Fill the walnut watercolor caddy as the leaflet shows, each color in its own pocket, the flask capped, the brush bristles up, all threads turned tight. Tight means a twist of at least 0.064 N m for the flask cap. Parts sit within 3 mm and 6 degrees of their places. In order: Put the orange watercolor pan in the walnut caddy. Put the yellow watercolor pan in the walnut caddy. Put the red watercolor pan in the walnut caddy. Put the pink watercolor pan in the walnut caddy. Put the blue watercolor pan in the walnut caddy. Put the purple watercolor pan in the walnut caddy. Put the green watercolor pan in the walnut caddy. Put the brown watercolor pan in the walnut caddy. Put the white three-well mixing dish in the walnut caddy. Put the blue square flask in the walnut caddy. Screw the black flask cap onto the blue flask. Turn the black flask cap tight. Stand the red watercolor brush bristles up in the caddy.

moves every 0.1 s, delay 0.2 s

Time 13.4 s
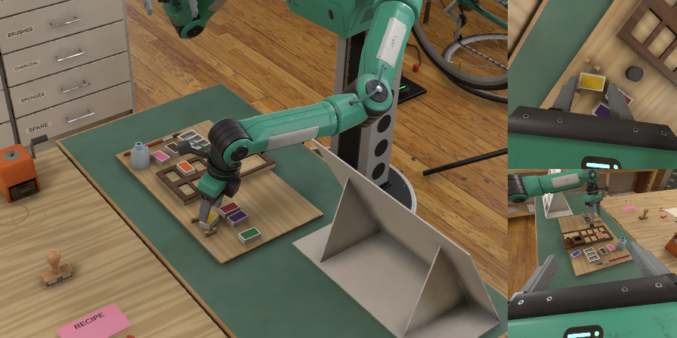C537 R448724718524531408407480469110e449781824 L475784587478597512547500588047e564739634

L500508501
L500506501500499500485
hold
hold
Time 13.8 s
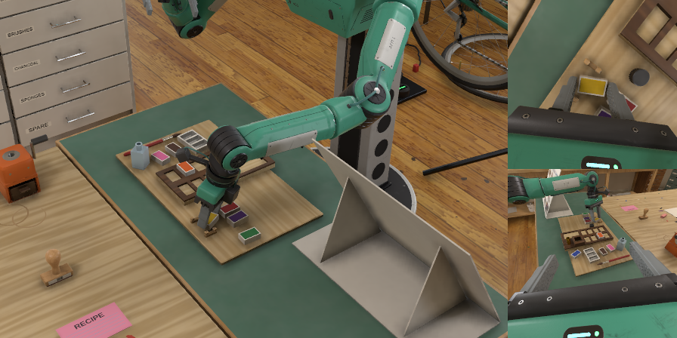C537 R448724718524531408407480469110e449781824 L474788587478597512546500589042e563740635

hold
L501500501
L501494502
L500487503500499500500
L496478508500493500500
L491474516501486499500
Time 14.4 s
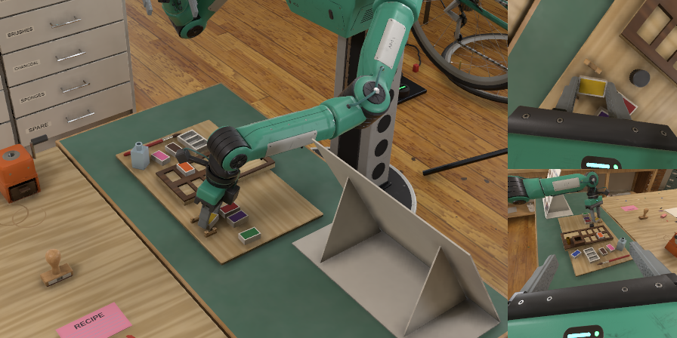C537 R448725718524531408407480469110e449781824 L474786587478597512546500589041e563739634

L484477528502478498500
L478483537503471497500
L475492541503467496500e484511510
L474497542503467496500e480512513
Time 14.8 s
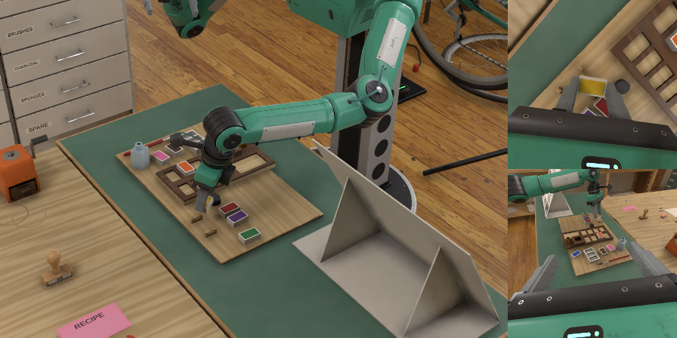C537 R448724718524531408407480469110e449781824 L469778596477597508523498597041e563740635

L474500544502467496500e477512515
L475500542502467497500
L478503539502468497500
L481506533503472497500
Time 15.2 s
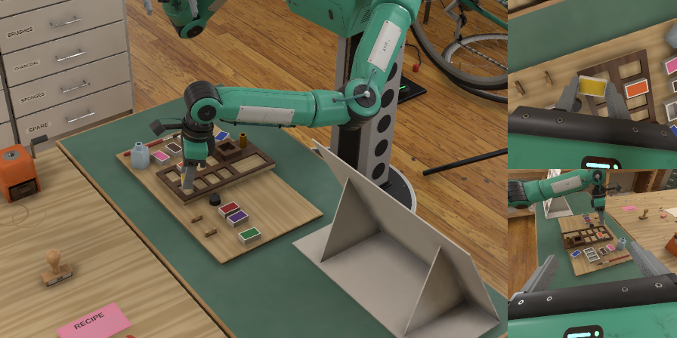C537 R448724718524531408407480469110e449781824 L460777611480598501481495598041e557744639

L488506522502481498500
L494505512501489499500
L499502504
hold
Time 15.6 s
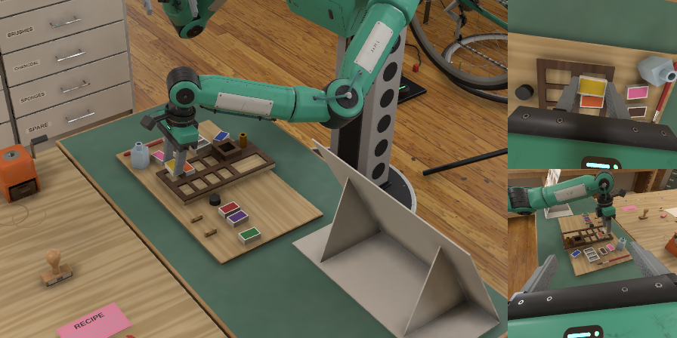C537 R447725718524531408407480469110e449781824 L452779624485599497445494583041e549747644

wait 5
L501499500
hold
hold
hold
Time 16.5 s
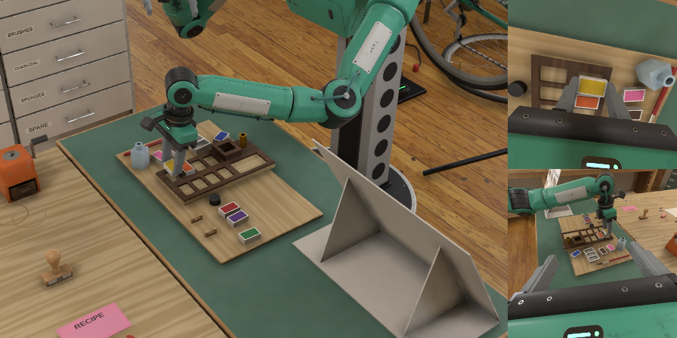C537 R448724718524531408407480469110e449781824 L451780625485599497442494581041e549747645

L501500500
L502503500
L502505500
L501505500
L501504500
L501504500
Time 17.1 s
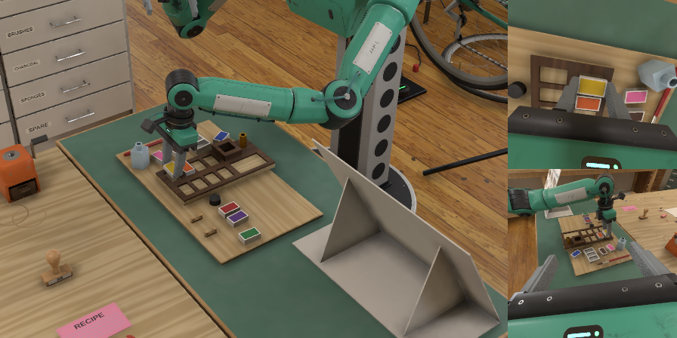C537 R448724718524531408407480469110e449781824 L452782625485599497442494581041e549748645

L501502499
L501501499497500502500
L501500500493500504500
L502502501491500504500
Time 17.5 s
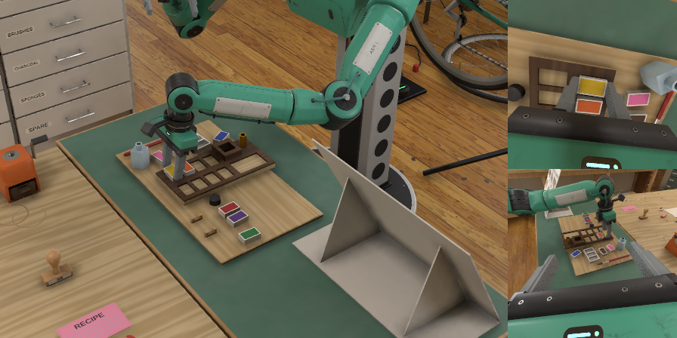C537 R448724718524531408407480469110e449781824 L451783625485599497442494581041e549748645

L501502501492500503500
L501502501495500502500
hold
L501500500500500500510
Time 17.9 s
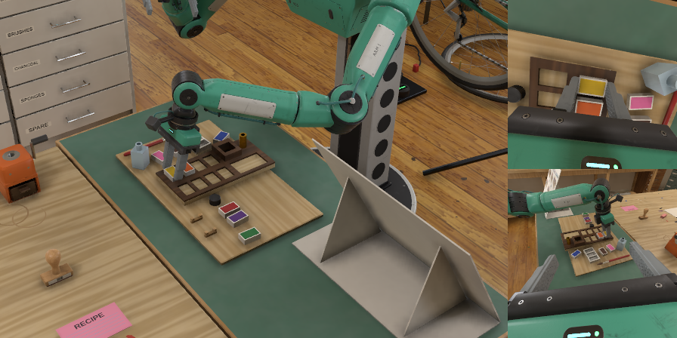C537 R448724718524531408407480469110e449781824 L451784625480597486442500582041e553751644

L501500500500500500507
hold
L501499501500500500500
hold
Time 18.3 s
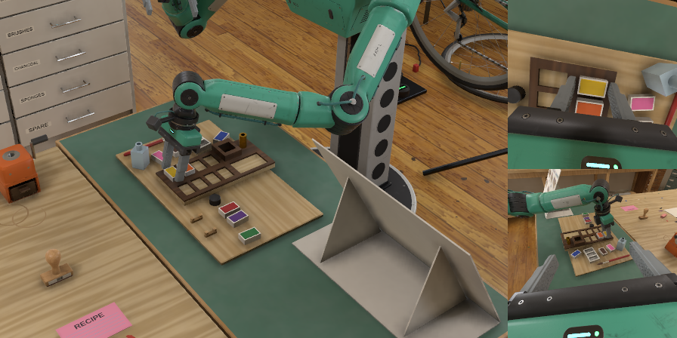C537 R447725718524531408407480469110e449781824 L452785625479597485442500582048e554751644

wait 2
L502493500
L503487500499498500500
L507482496497491501500
L512482491494484501512
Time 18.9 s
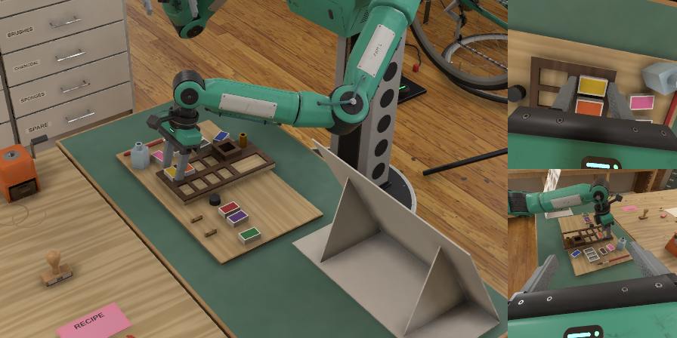C537 R448724718524531408407480469110e449781824 L452782625479597484441501581048e554750644

L518487484491476501500
L522494480488471501500e511488489
L525499478488469502500e513479484
L526499477487468502500e511475484
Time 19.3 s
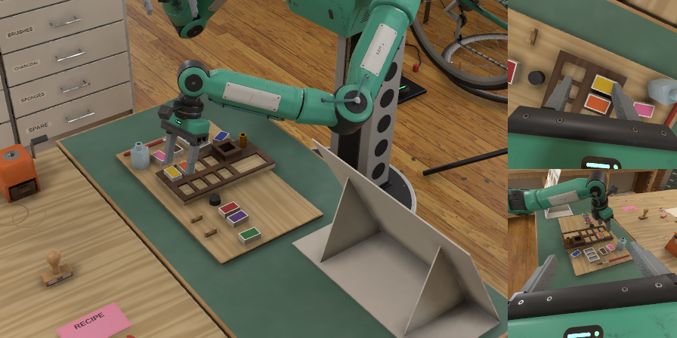C537 R448724718524531408407480469110e449781824 L457777620484594470423507563060e556750642

L526501479488468502500e505474487
L526501479488468502500e501473489
L527500479488468502500e498473491
L527501480488469502500e494475494
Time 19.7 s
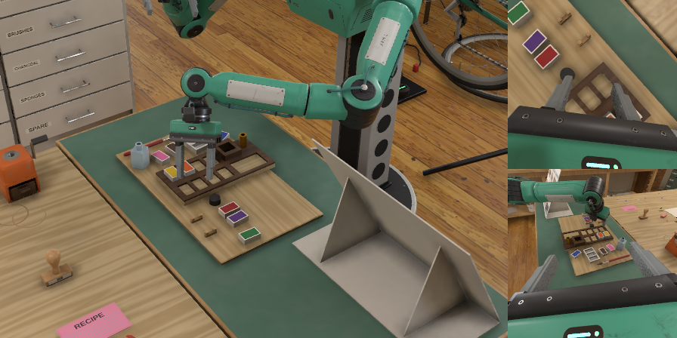C537 R448724718524531408407480469110e449781824 L467778610500586449403512520060e560740636

L527500480488469502500e491475496
L527500481488468502500e487477499
L525502484489470502500e484479501
L522504487490473501500e484486504
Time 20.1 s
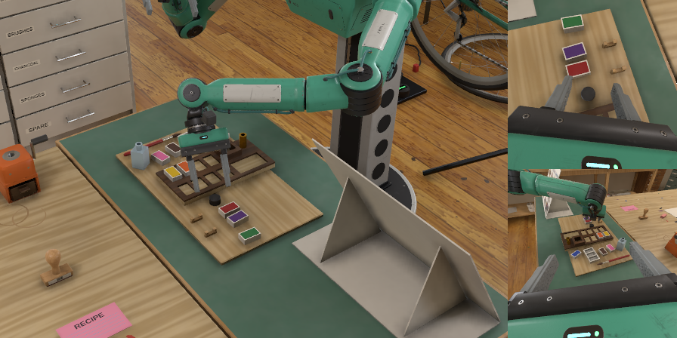C537 R448724718524531408407480469110e449781824 L478778601523576439404508474060e560729633

L515504492493481501500e487492504
L508503497496490501500e491497503
L504501499e495497501
Le496500501
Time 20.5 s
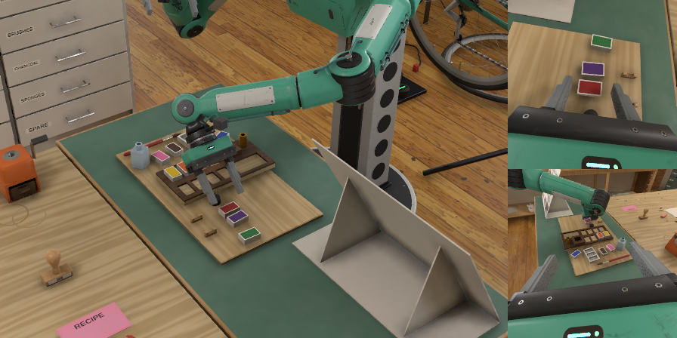C537 R448725718524531408407480469110e449781824 L486780596542569441418500442060e555722633

L501499501500500500500
hold
L500500500
L501504499
L502508499
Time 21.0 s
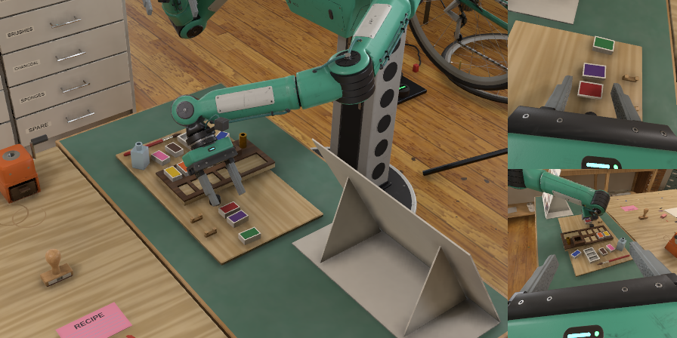C537 R448724718524531408407480469110e449781824 L486781596542569441419500441060e554722633

L503511499501500499500
L503511499
L502508499500500500500
L501505499499500501472
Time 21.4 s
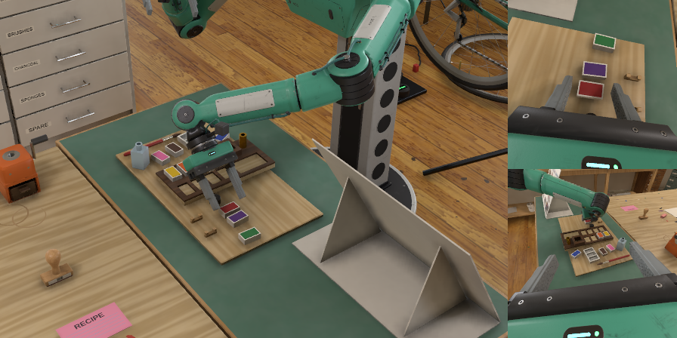C537 R448724718524531408407480469110e449781824 L487784595543569442419501441060e554724634

L501502500
L501500501500500500500
L501499501
hold
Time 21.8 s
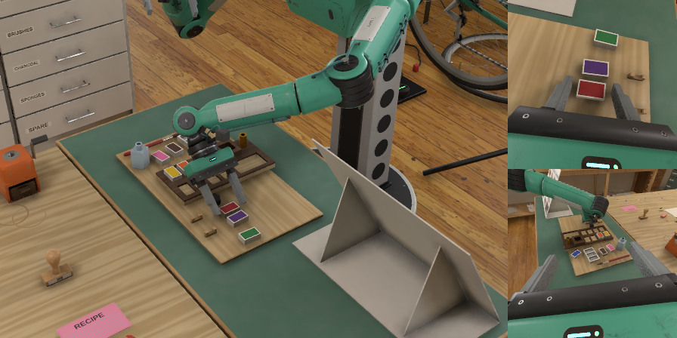C537 R448724718524531408407480469110e449781824 L487787595543569441419500441060e554725634

hold
hold
hold
L501498501
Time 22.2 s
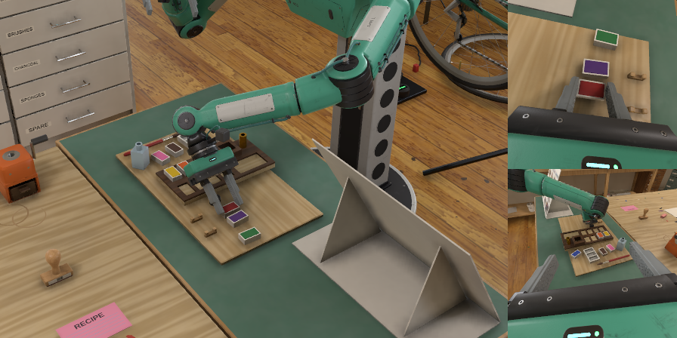C537 R448724718524531408407480469110e449781824 L487787595543569441419500441041e554725634

L501493501
L500487502500502500500
L497482506501509500500
L493479511501516499500
L489483518502524498500
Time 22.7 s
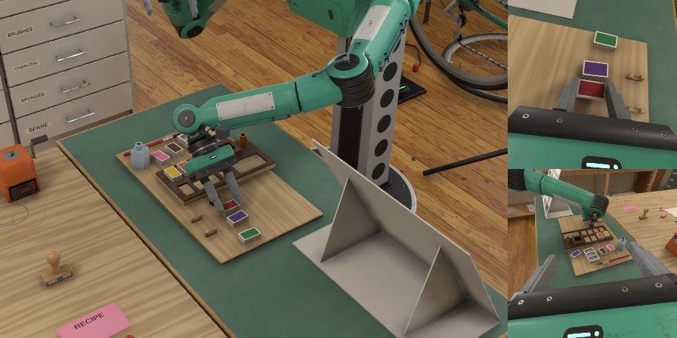C537 R448725718524531408407480469110e449781824 L487784595541569440418500443041e556723633

L486490524502530498500
L485494527502532498500
L484496528503532498500
L483497528503532498500
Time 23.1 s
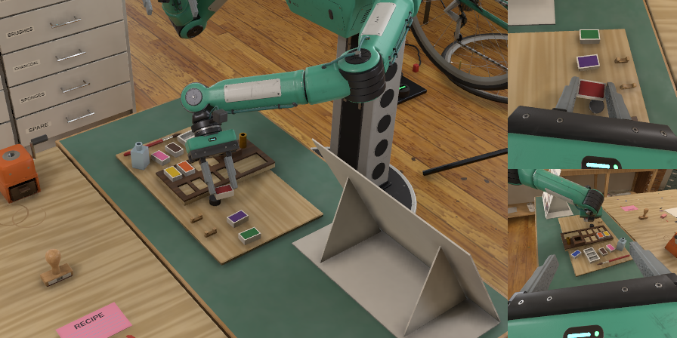C537 R448724718524531408407480469110e449781824 L483778602523570432404504471041e561719630

L484497529503533498500
L484497530503533498500e515492495
L484497531503533499500e513492496
L484497532503533499500e514493496
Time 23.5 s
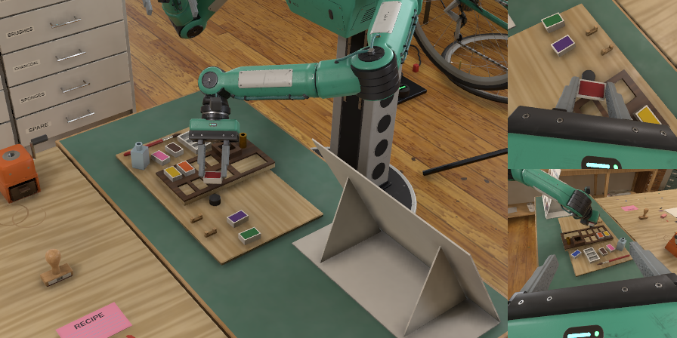C537 R448724718524531408407480469110e449781824 L475777615489573432403508524041e569715627

L485498531502532498500e511494497
L486501529502530498500
L488503525502527499500
L493504517502519500500
